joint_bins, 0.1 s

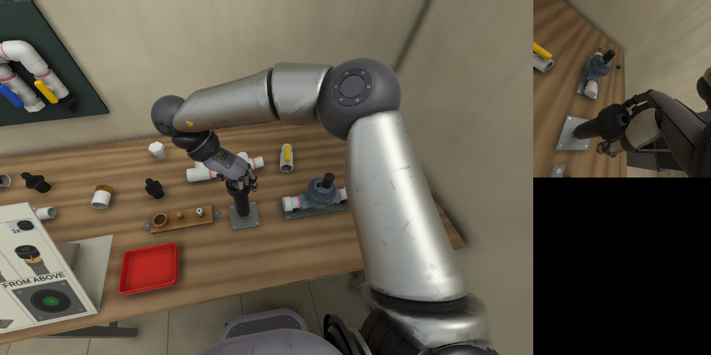R joints 118 3 59 85 127 103 7, 420 7 177, 1 1 -100, -49 -87 -1, 47, tips 13 -1 104, 13 80 105, 6 37 62, -9 34 55. Torso joints 822. Base. Head -9 55. Camera 122 -11 623, 56 -9 -82, -16 -99 0

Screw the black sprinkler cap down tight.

134 132 130 146 109 119 103 150 128 128 128 128 128 128 128 128 128 128 128 128 128 128 128 128 128 128
